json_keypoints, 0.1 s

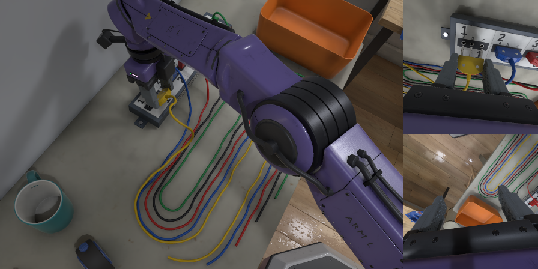R 421 51 359, 0 0 -100, 0 100 0, 94. L 598 467 70, -14 -14 -98, 70 -71 1, 45. Camera 203 543 701, 40 -20 -89, -25 -96 10
{"right": {"points": [421.0, 50.6, 479.2, 421.0, -6.4, 359.2, 421.0, 107.6, 359.2]}, "left": {"points": [614.3, 484.1, 187.5, 620.6, 443.6, 70.2, 575.2, 489.9, 69.7]}}

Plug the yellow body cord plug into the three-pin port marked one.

{"right": {"points": [420.9, 50.4, 479.3, 420.9, -6.6, 359.2, 420.9, 107.4, 359.3]}, "left": {"points": [614.3, 484.8, 183.2, 618.4, 441.9, 66.7, 573.6, 487.5, 65.9]}}
